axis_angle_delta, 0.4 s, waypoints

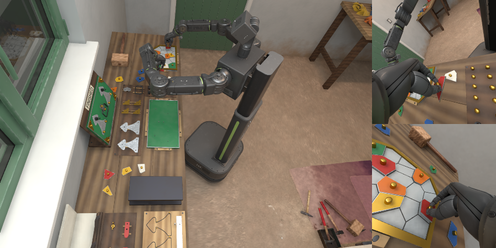R 680 -145 41, 0 0 -100, 84 54 0, 1, tips 14 30 105, 14 49 106, 5 37 55, -9 35 48, -18 35 44. L 489 176 141, 0 -1 -100, 21 98 -1, 1, tips 13 -29 105, 13 -48 106, 6 -37 54, -9 -36 48, -18 -35 43. Base. Camera -271 1123 1251, 27 -51 -81, -79 -60 11

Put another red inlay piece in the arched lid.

right position: -0.1 -0.1 -0.6; rotation: -0.33 -0.94 -0.03 1.4; gripper: 0.0; thumb: 0.1 0.9 -0.2; index: 0.1 -0.9 -0.3; middle: 0.0 0.0 0.0; ring: 0.0 0.0 0.0; little: 0.0 0.0 0.0
left position: 0.0 0.0 0.0; rotation: -0.88 -0.48 0.02 0.1; gripper: 0.0; thumb: 0.1 -0.8 -0.2; index: 0.1 0.8 -0.2; middle: 0.0 0.0 0.0; ring: 0.0 0.1 0.1; little: 0.0 0.0 0.0
base: 0.0 0.0 0.0
